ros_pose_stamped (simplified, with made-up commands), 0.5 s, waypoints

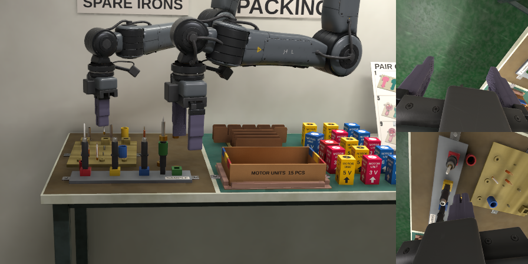R 493 -129 148, 0 -1 -100, 22 -98 1, 2. L 383 253 205, 0 0 -100, 0 -100 0, 94. Base. Camera 736 1310 528, -32 -91 -27, -94 33 3
right_pose: {position: {x: 0.4932, y: -0.1288, z: 0.1481}, orientation: {x: 0.994, y: 0.109, z: 0.001, w: 0.003}}
right_gripper: {position: 0.0018}
left_pose: {position: {x: 0.3832, y: 0.2535, z: 0.2052}, orientation: {x: 1.000, y: 0.000, z: 0.000, w: 0.000}}
left_gripper: {position: 0.0940}
base: {forward: 0.0000, left: 0.0000, turn_left: 0.000}

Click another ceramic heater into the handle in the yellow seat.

right_pose: {position: {x: 0.4739, y: -0.0883, z: 0.1703}, orientation: {x: 0.994, y: 0.109, z: -0.002, w: 0.002}}
right_gripper: {position: 0.0000}
left_pose: {position: {x: 0.3832, y: 0.2538, z: 0.2053}, orientation: {x: 1.000, y: 0.000, z: 0.000, w: 0.000}}
